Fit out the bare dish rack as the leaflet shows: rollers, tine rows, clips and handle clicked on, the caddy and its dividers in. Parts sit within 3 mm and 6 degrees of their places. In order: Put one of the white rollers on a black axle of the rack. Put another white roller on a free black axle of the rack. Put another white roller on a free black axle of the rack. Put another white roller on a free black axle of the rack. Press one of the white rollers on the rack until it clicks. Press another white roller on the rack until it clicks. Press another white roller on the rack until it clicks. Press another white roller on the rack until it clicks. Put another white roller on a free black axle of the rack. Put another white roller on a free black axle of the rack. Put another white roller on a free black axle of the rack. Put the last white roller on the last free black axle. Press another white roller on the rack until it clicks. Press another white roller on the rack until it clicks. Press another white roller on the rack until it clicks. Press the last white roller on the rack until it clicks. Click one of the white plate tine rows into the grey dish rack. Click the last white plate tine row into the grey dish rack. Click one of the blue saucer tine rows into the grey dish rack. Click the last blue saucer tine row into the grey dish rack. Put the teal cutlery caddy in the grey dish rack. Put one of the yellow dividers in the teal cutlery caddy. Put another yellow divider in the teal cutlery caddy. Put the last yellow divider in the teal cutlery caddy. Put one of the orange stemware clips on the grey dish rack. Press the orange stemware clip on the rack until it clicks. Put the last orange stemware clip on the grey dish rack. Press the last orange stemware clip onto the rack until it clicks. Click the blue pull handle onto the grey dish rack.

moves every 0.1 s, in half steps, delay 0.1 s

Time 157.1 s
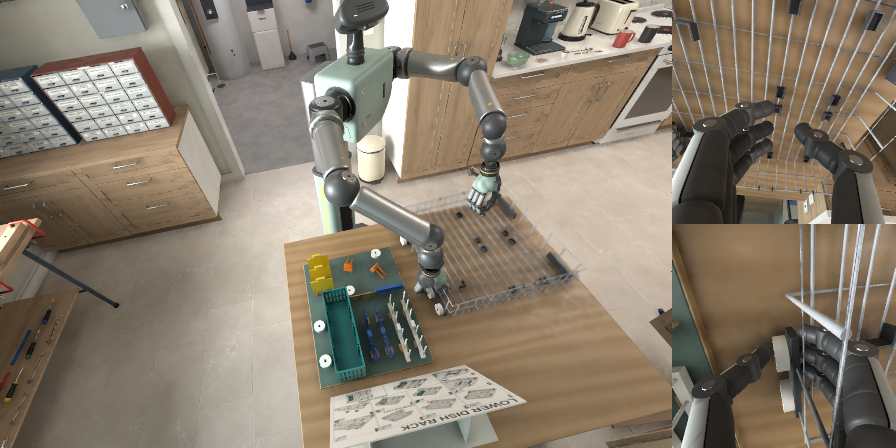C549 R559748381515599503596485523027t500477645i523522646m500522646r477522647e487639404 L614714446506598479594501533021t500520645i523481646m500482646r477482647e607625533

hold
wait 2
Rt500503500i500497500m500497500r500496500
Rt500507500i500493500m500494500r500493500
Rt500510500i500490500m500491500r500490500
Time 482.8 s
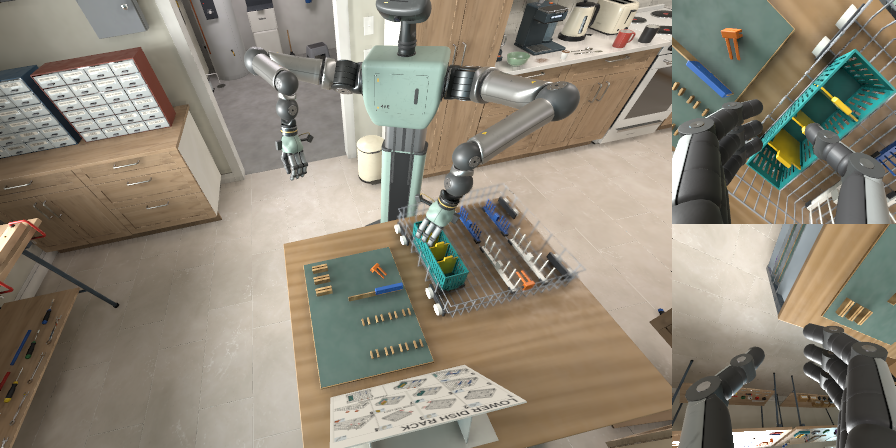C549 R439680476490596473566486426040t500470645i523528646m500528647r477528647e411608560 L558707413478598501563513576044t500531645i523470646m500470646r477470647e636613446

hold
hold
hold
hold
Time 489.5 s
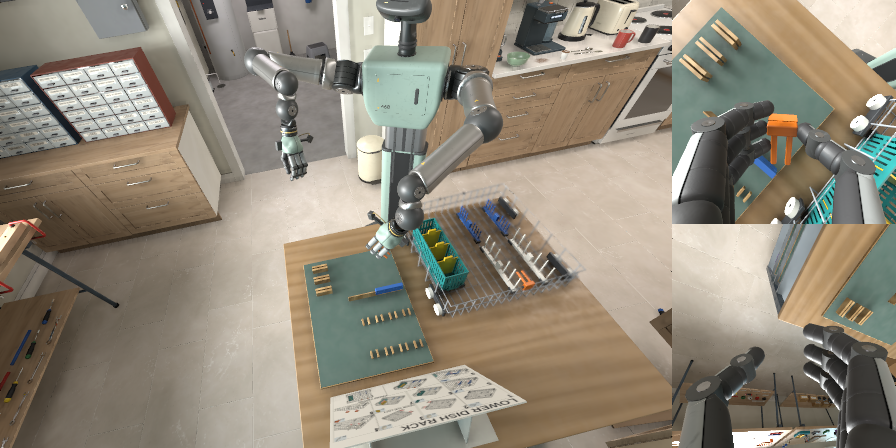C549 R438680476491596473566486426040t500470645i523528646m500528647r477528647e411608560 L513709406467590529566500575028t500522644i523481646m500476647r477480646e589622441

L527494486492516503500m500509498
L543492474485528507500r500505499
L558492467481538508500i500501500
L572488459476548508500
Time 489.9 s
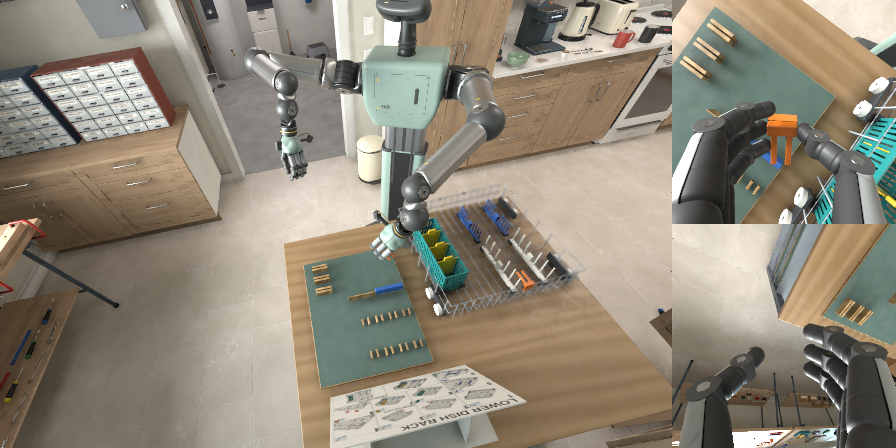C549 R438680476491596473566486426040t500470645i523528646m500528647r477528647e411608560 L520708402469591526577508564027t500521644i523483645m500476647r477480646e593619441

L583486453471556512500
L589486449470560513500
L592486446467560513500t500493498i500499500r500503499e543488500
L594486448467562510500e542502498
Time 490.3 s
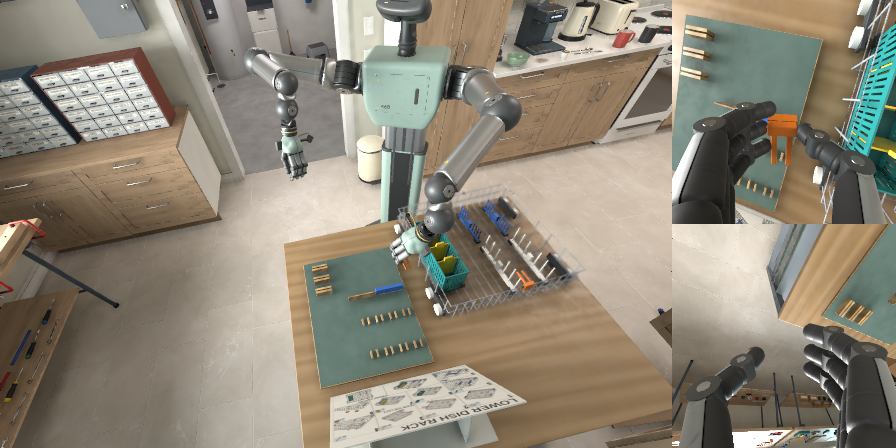C549 R438680476491596473566486426040t500470645i523528646m500528647r477528647e411608560 L537706391470594519594525523027t500521644i523483645m500476647r477481646e603614441

L594490452469564509500t500494498e539506498
L595494456471564508500e537506499
L599498461471566505500e540508499
L598498470471564502500e540506502
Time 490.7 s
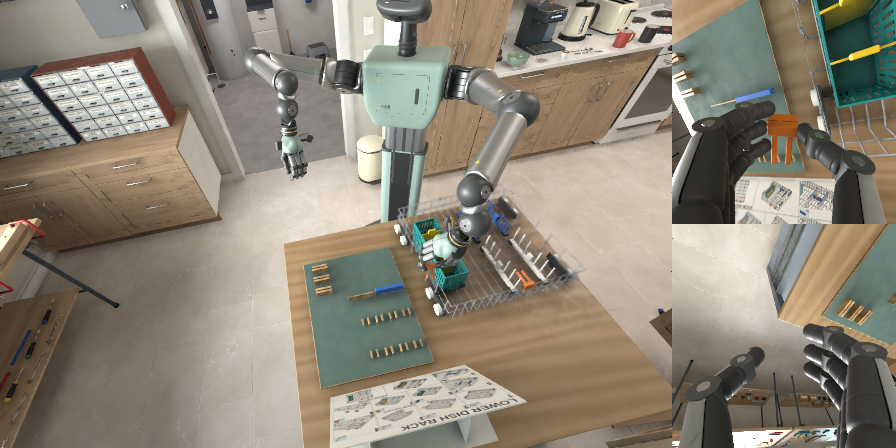C549 R438680476491596473566486426040t500470645i523528646m500528647r477528647e411608560 L558704379471595511591531472028t500522644i523482645m500476647r477480646e613614441

L602498474471566502500t500492498e541506504
L602496479473568501500e541510504
L601494480474566500500e536510505
L600496486475566497500e535508506
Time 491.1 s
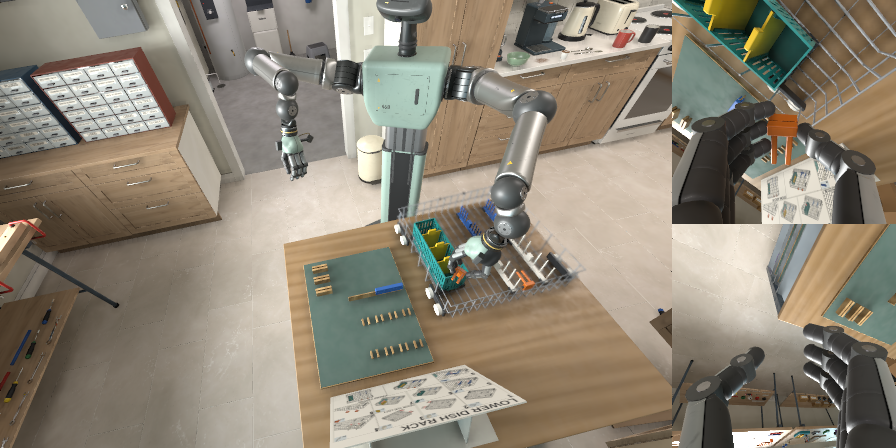C549 R438680476491596473566486426040t500470645i523528646m500528647r477528647e411608560 L577704374473596505569523431027t500521644i523482645m500476647r477480646e622615442

L599498491476568496500e539508508
L599496494476568496500e540508509
L600496498479568496500t500494498e535510509
L597498501481566495500m500508498e536510510
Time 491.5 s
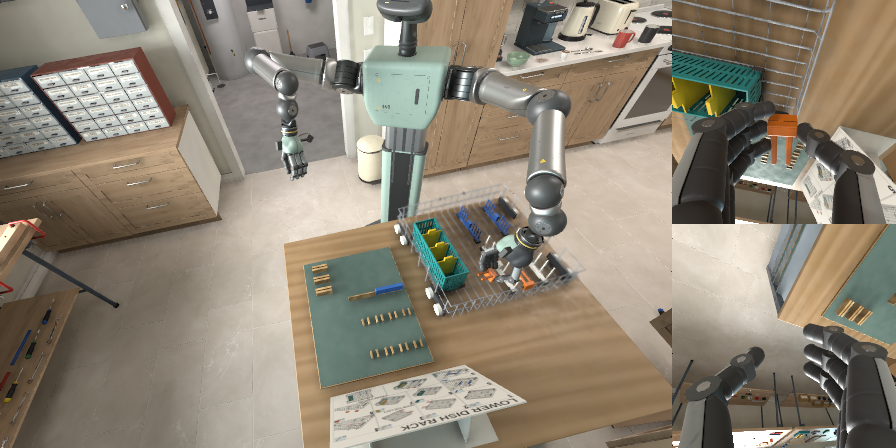C549 R438680476491596473566486426040t500470645i523528646m500528647r477528647e411608560 L599704370476597500527506404027t500521645i523482645m500476647r477480646e632616444

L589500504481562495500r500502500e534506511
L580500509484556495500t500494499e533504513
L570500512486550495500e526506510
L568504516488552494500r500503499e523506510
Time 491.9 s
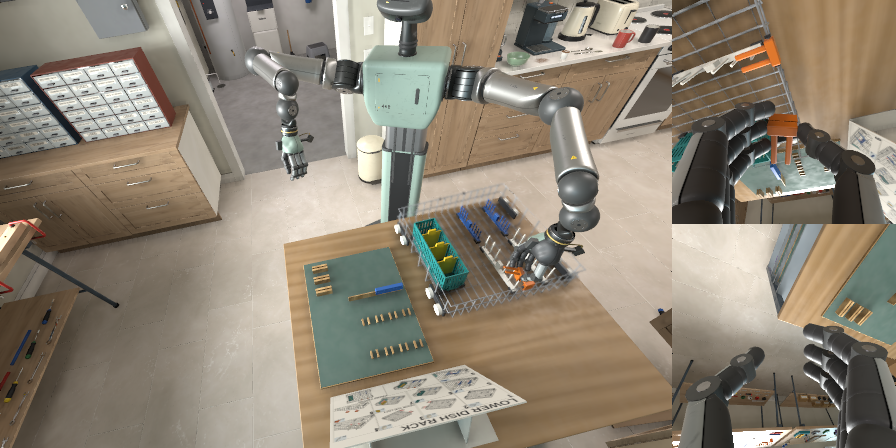C549 R438680476491596473566486426040t500470645i523528646m500528647r477528647e411608560 L618704371479598496481492402028t500522645i523482645m500476647r477480646e641617448

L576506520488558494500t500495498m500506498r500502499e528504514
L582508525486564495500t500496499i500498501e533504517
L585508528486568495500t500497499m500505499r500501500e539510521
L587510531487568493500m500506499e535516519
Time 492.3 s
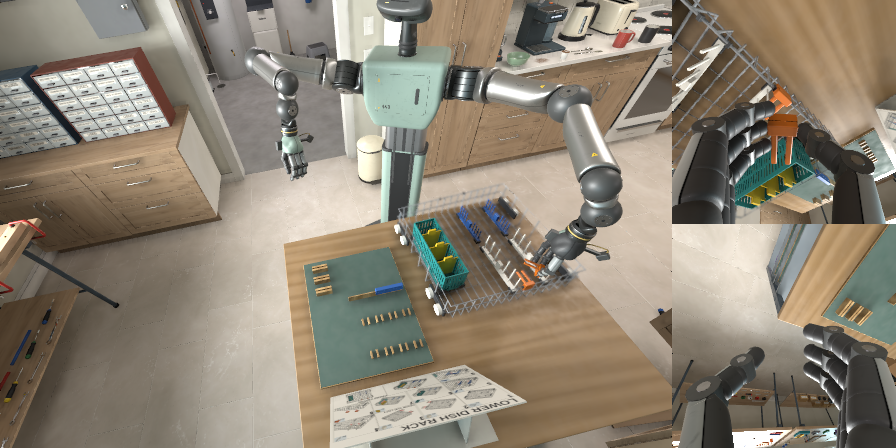C549 R438680476491596473566486426040t500470645i523528646m500528647r477528647e411608560 L637705375481598495436484424028t500522645i523481645m500476647r477480646e652618453

L587512531487568493500e534508521
L578512528488562494500e526506518
L565512525491554495500m500505499e521508514
L548522519492540496500t500497499i500499500m500504499r500499500e513518507
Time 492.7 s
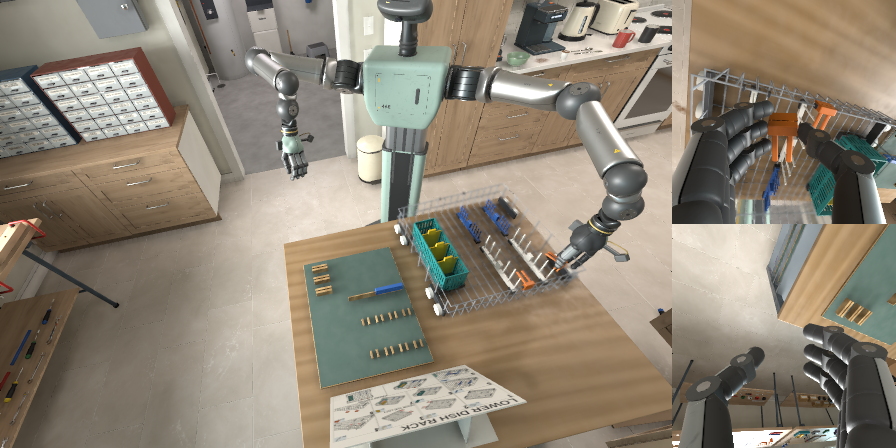C549 R438680476490596473566486426040t500470645i523528646m500528647r477528647e411608560 L655708380483598495408482464028t500522645i523481646m500476647r477480646e659620458

L526542510495522496500e506524501
L511542507499508498500
L502520503m500505498r500501499
Lt500496499i500501500m500506498r500502499
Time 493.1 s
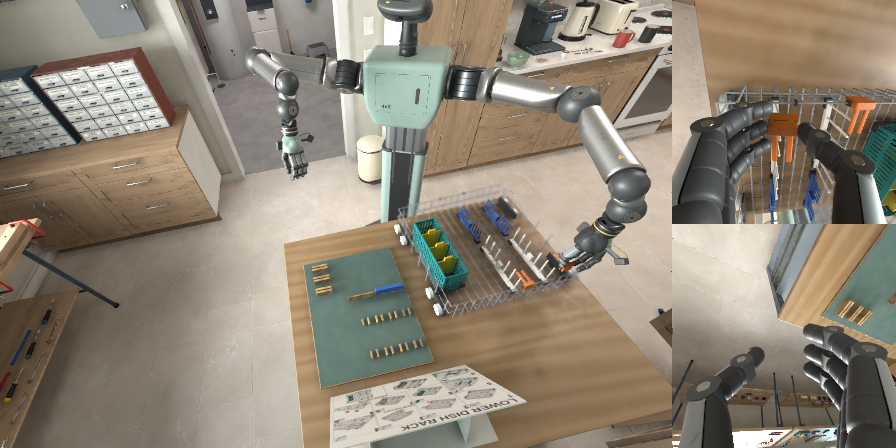C549 R438680476490596473566486426040t500470645i523528646m500528647r477528647e411608560 L661716382484599494404483479029t500522645i523480646m500476647r477480646e660624458

hold
Lt500494498m500507498r500502499
L498498504i500501500r500502500
L498500501498502501500i500501500
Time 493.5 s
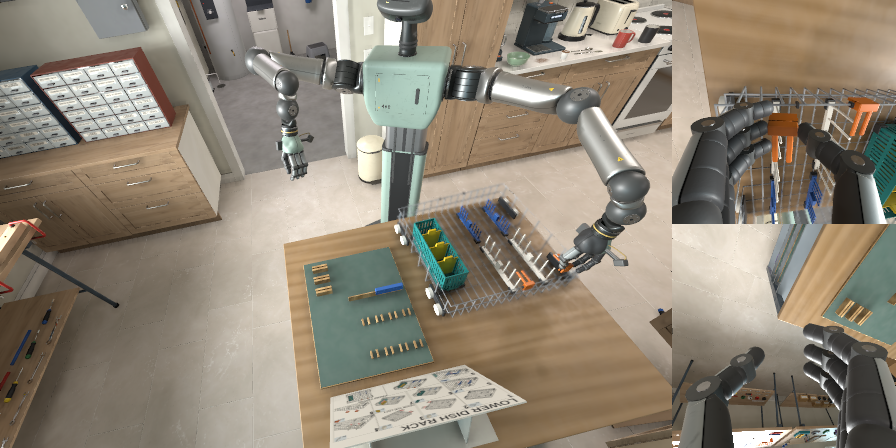C549 R438680476490596473566486426040t500470645i523528646m500528647r477528647e411608560 L661716382484599494404483479028t500522645i523481646m500477646r477481646e660624458

L498504491501506504500t500494498r500502500
L498508481505508506500
L498512484
L499514496t500495499
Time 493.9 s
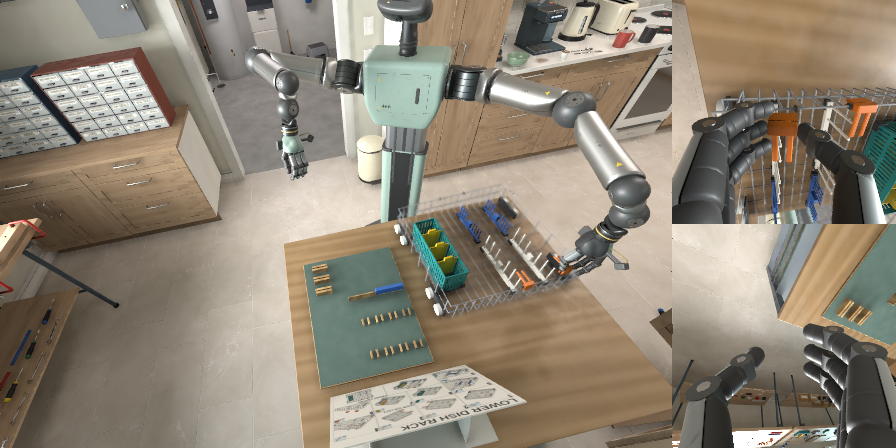C549 R438680476490596473566486426040t500470645i523528646m500528647r477528647e411608560 L661718380481598496404481482028t500522645i523481646m500476646r477481646e655626454

L501508504502500493500
L501500507503500485500r500501500
L498500504502500480500t500495499i500499500m500505499
L493502501504500479500
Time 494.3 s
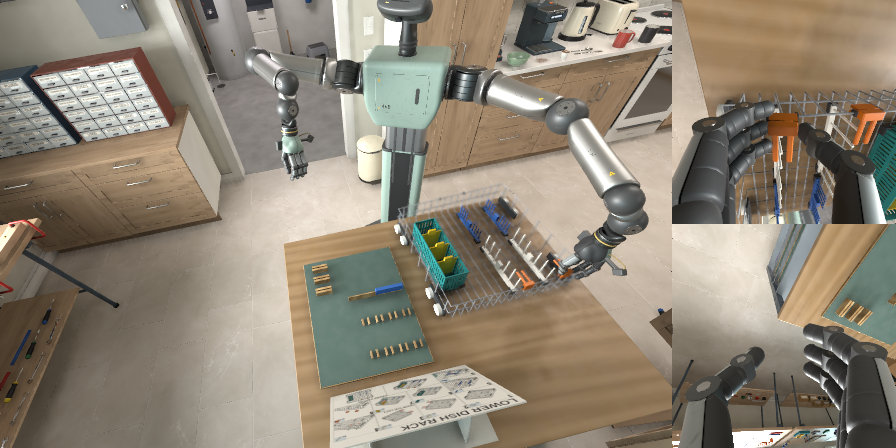C549 R438680476490596473566486426040t500470645i523528646m500528647r477528647e411608560 L661720379488599499402488482028t500522645i523481646m500477646r477481646e651627451

L491504502505500481500t500496499
L491504502505500481500
L496508501m500504499
L497512502t500497499
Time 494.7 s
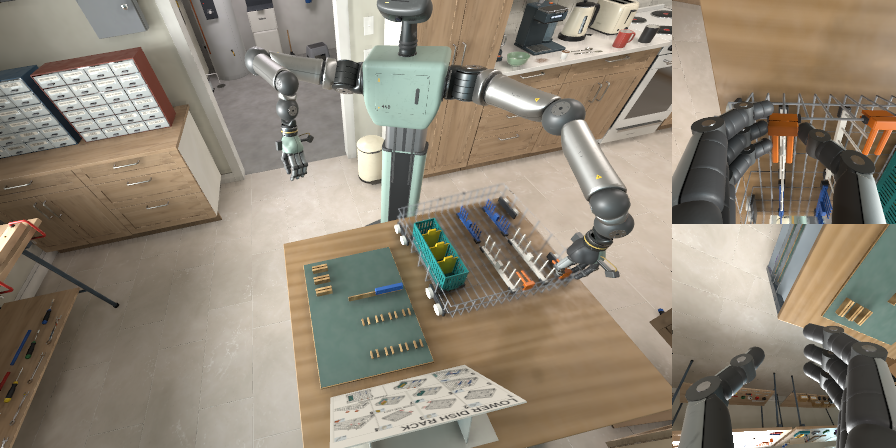C549 R438680476490596473566486426040t500470645i523528646m500528647r477528647e411608560 L659721378501600502402502482028t500522645i523481646m500476646r477481646e646627448

Lm500505499
L500500503
hold
Lt500496499
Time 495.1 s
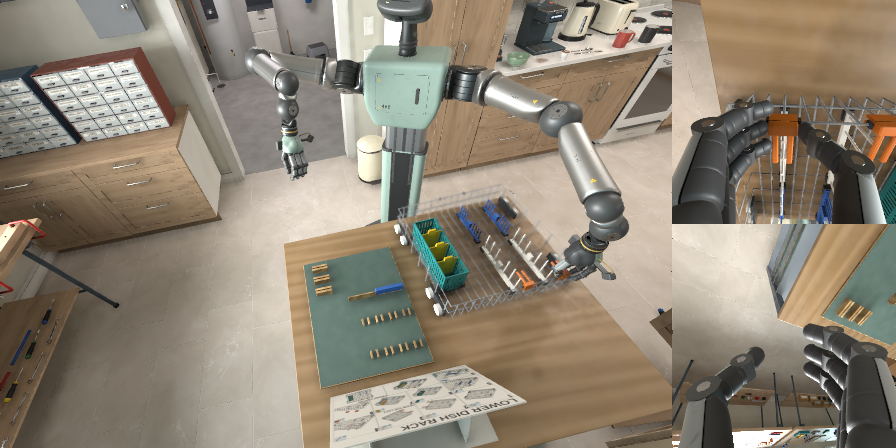C549 R438680476490596473566486426040t500470645i523528646m500528647r477528647e411608560 L659723378501600502402502482029t500523645i523481646m500477647r477481646e645628448

hold
hold
L498498504
L495498504
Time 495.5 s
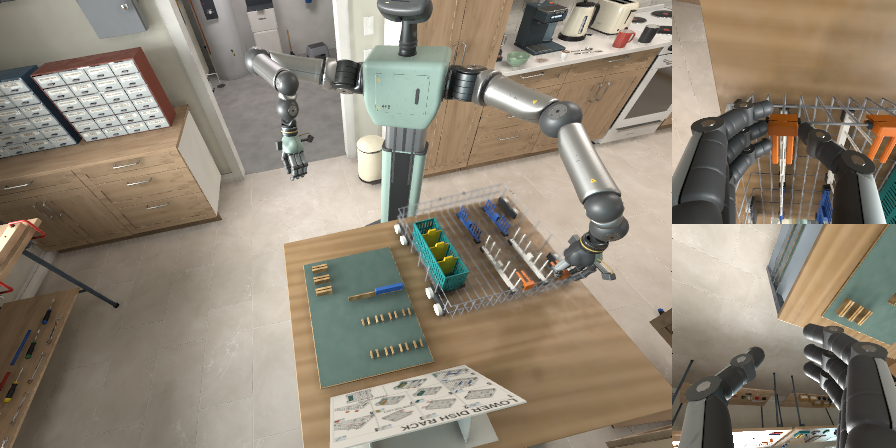C549 R438680476490596473566486426040t500470645i523528646m500528647r477528647e411608560 L659723378501600502402502482029t500523645i523481646m500477647r477481646e645628448

hold
hold
L497496502t500497499m500504499
Lt500499500m500501500r500501500
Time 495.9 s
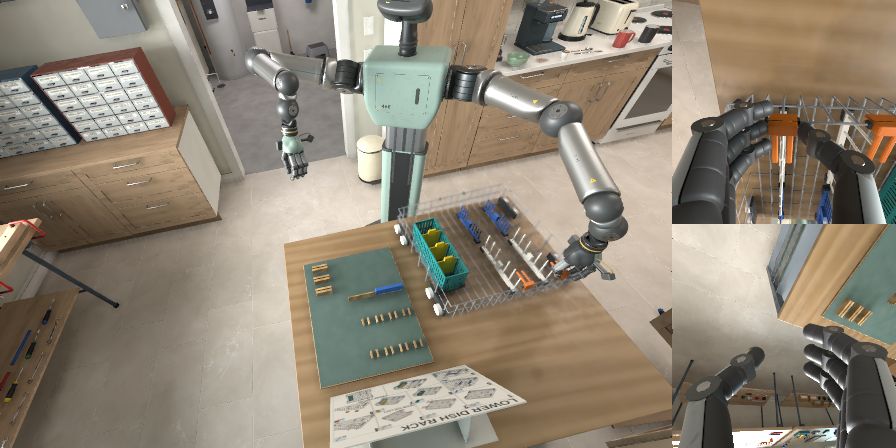C549 R438680476490596473566486426040t500470645i523528646m500528647r477528647e411608560 L659723378501600502402502482029t500523645i523481646m500476647r477481646e645628448

Lt500501500m500499500r500499500
Li500499500
Lt500501500i500498500r500499500
Lt500502500i500498500m500499500r500499500
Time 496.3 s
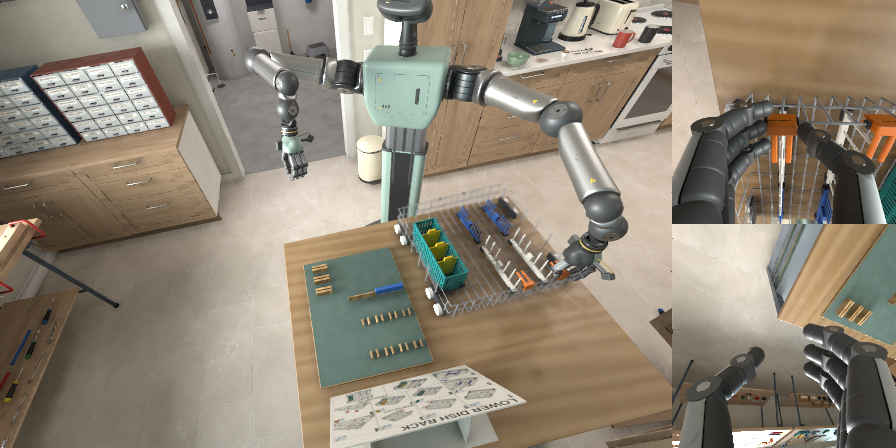C549 R438680476490596473566486426040t500470645i523528646m500528647r477528647e411608560 L658723378501600502402502482031t500523645i523480646m500474647r477479647e645627448

Lt500503500i500497500m500498500r500497500
Lt500506500i500494500m500494500r500493500
L501498504
L501496504i500495501m500498500
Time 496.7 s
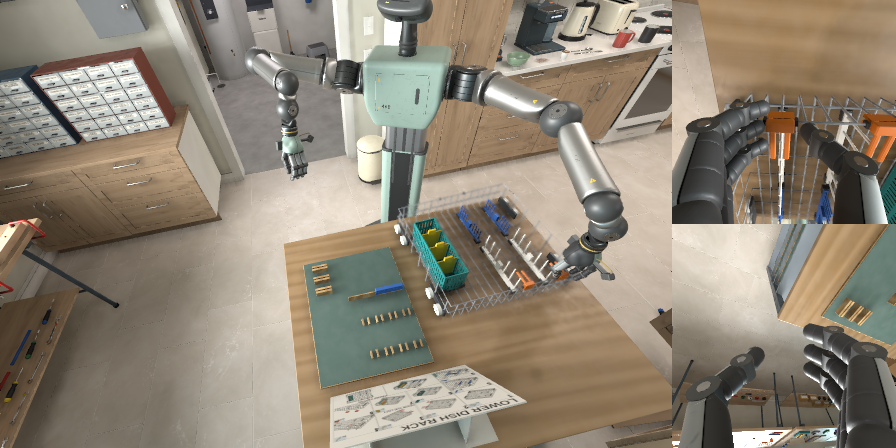C549 R438680476490596473566486426040t500470645i523528646m500528647r477528647e411608560 L658723378501600502402502482039t500527645i523476646m500471647r477475647e645627448

L498478504m500501500
L492462503498498501500m500502500
L477470500496494501500m500502500
L466490499494490502500
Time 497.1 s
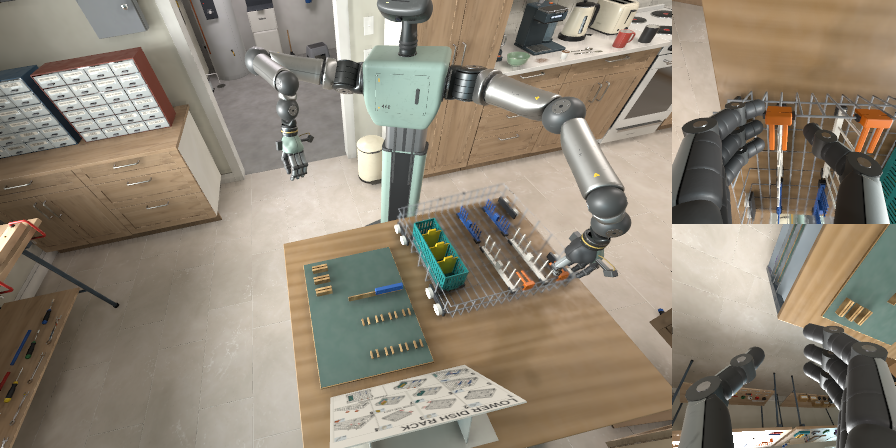C549 R438680476490596473566486426040t500470645i523528646m500528647r477528647e411608560 L656718378501600501402501480041t500530645i523472647m500471647r477472647e647624449

L470508498
L484518499498496501500
L494522499498498501500
L498522501
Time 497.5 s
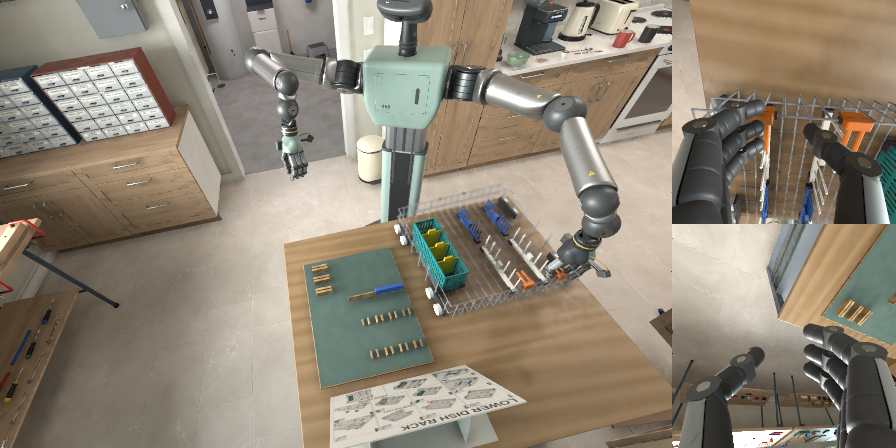C549 R438680476491596473566486426040t500470645i523528646m500528647r477528647e411608560 L652721377500600499403499476041t500530645i523472647m500471647r477472647e648626450

L501522504
L498526504e495526494
L500526503
hold
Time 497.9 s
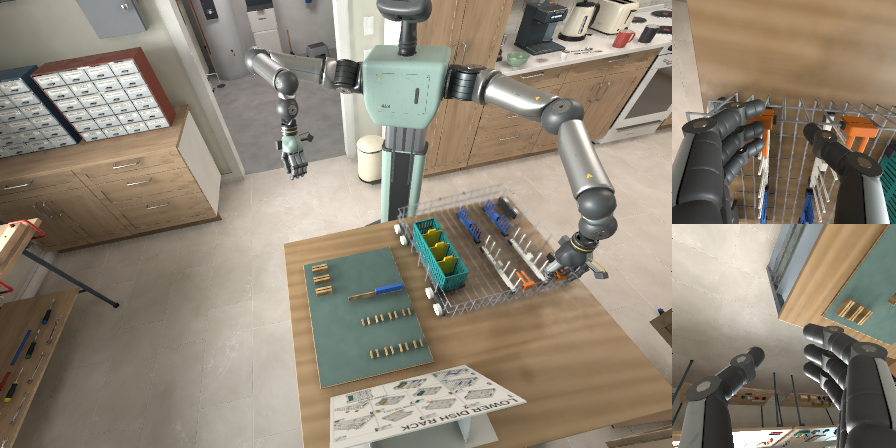C549 R438680477491596473566485426040t500470645i523528646m500528647r477528647e411608560 L652722377501600498403500476040t500530645i523472647m500472644r477472647e647628449

hold
Lm500500504
hold
Lm500500505
L500518503
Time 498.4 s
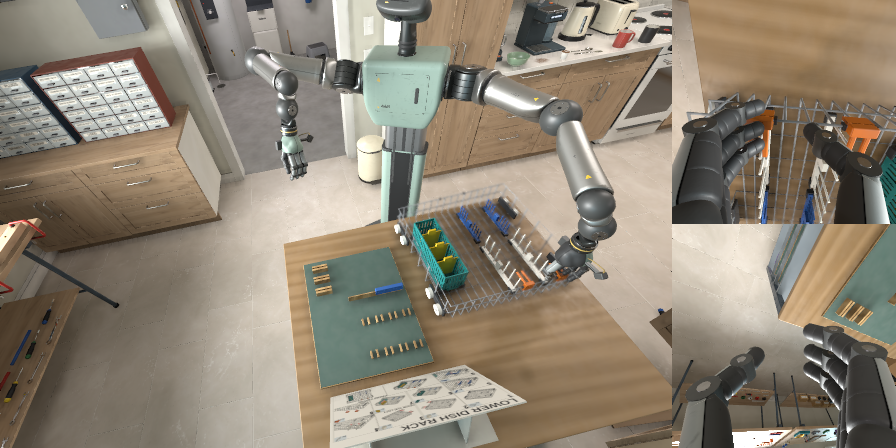C549 R438680477491596473566485426040t500470645i523528646m500528647r477528647e411608560 L652722377502600498403501476040t500530645i523472647m500472644r477472647e647628449

L500500503m500499505
L501480504
L501468504
L501456504m500501499
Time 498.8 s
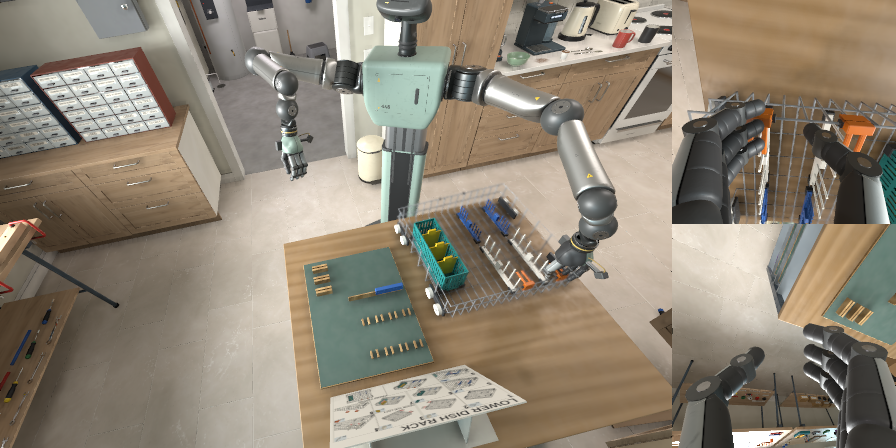C549 R438681476491596473566486426040t500470645i523528646m500528647r477528647e411608560 L652721377501600499403501476041t500530645i523472647m500471649r477472647e647627449

L501452507m500501498
L499458506m500501498
L498476504
L498490501m500500499
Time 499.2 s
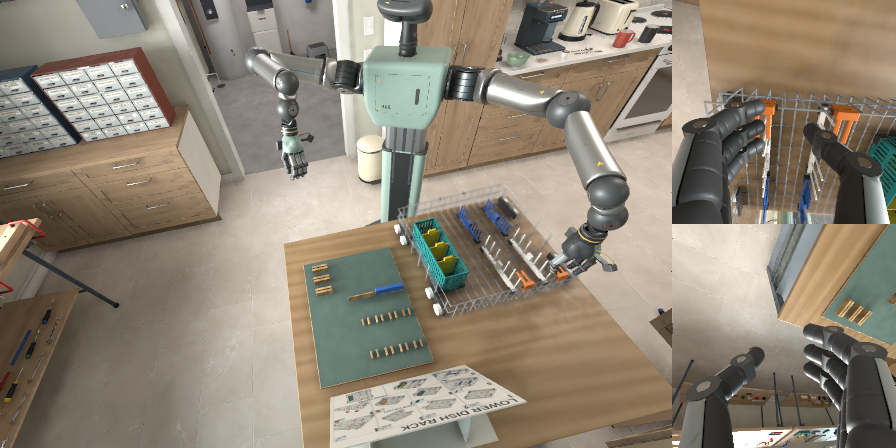C549 R438680476490596473566486426040t500470645i523528646m500528647r477528647e411608560 L652711377499600498403499476040t500530645i523472647m500472648r477472647e649622451

hold
hold
hold
hold
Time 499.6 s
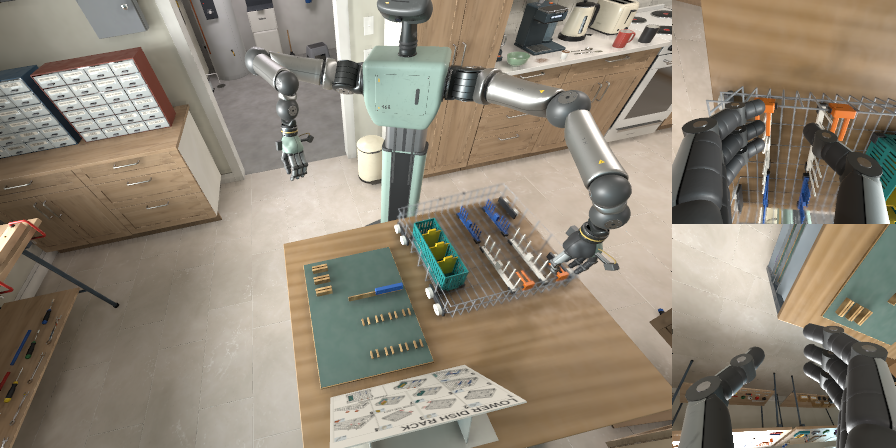C549 R438680476490596473566486426040t500470645i523528646m500528647r477528647e411608560 L652711377499600499403499476040t500530645i523472647m500472647r477472647e649621451

L499498506
hold
L501500504
hold
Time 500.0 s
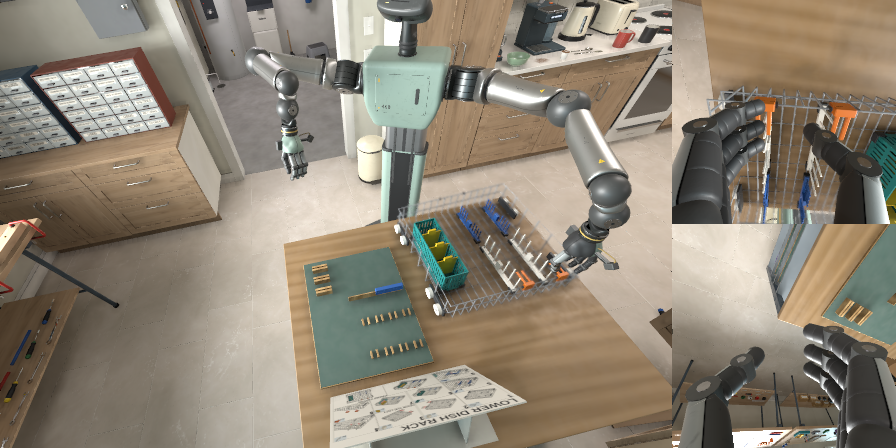C549 R438680476490596473566486426040t500470645i523528646m500528647r477528647e411608560 L652711377499600499403499476040t500530645i523472647m500472647r477472647e649621451

hold
hold
R503508490501488502500t500505499i500497500m500497500r500496500 L480486520498500501500
R507516477502472503500t500506499i500496500m500495500r500495500 L458474538494502502500
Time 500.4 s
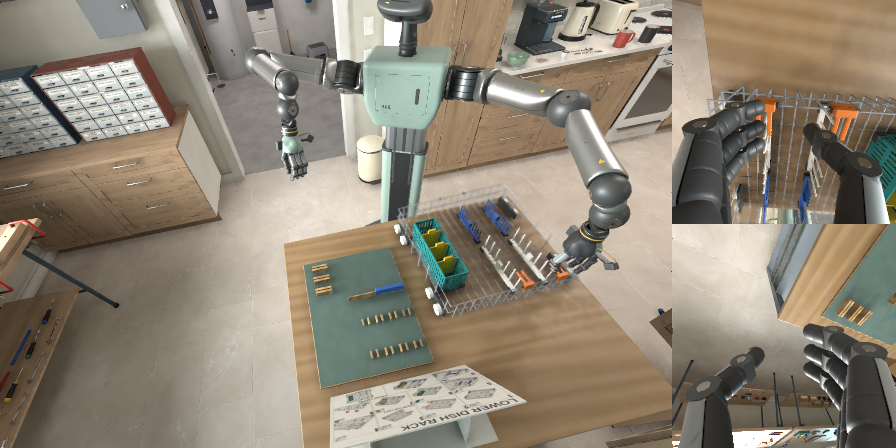C549 R438681475491596473569486429039t500471645i523528646m500528647r477527647e411608559 L651710379499600498403499476040t500530645i523472647m500472647r477472647e652621452

R511524466505460504500i500496500m500495500r500495500 L440462554491502502500
R515530458505452504500t500504500i500496500m500495500r500496500 L428456564490502503500
R517536447506442505500t500503500i500499500m500499500r500499500e512488437 L422452569488502504500
R516540439506436505500t500511497i500495499m500494499r500494499e518486428 L420452570488502504500
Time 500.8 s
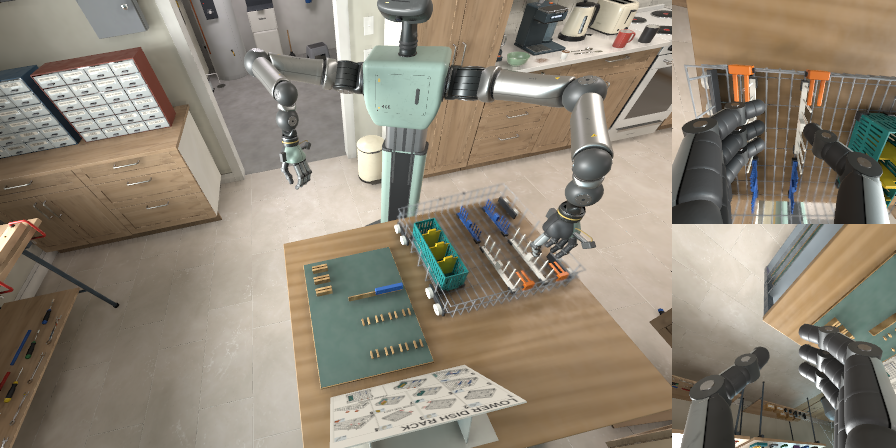C549 R442688465497597476590492457028t500476645i523523646m500523647r477522647e413606549 L636701391497599490403495478040t500530645i523472647m500472647r477472647e666618465

R517540441506436505500t500501500i500498500m500498500r500499500 L419452568491502505500
R517538447505440506500t500505498i500497499m500496499r500496499 L419454568491502505500
R515534451504444505500t500496501i500500501m500501500r500501500 L418452571488502504500
R514530453504448505500t500497501 L421452571489502506500e503476513
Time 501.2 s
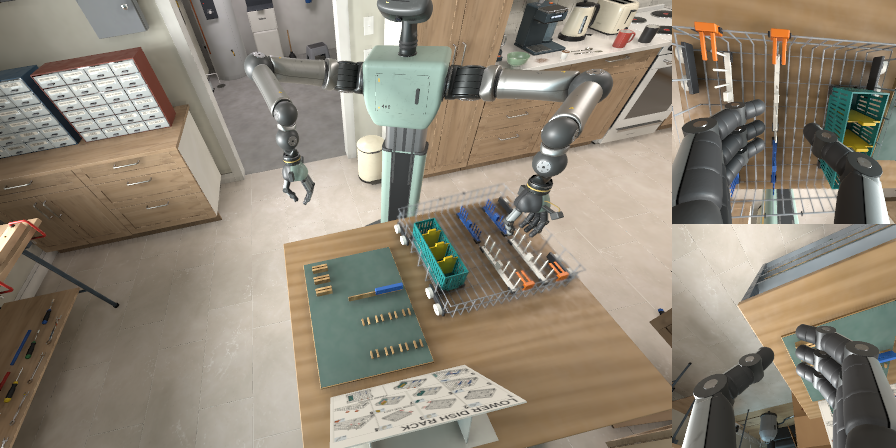C549 R446697453503598481600497501021t500481643i523521646m500519646r477519646e417605534 L618691405495598481403491480040t500530645i523472647m500472647r477472647e673618471

R515532451506444505500 L421452571491502505500e499466508
R515536445506440505500e537516418 L423454567491502505500e490464500
R517536444505442506500 L435464556492502503500e485464497
R516536449504446505500 L448472543494502502500e486468495
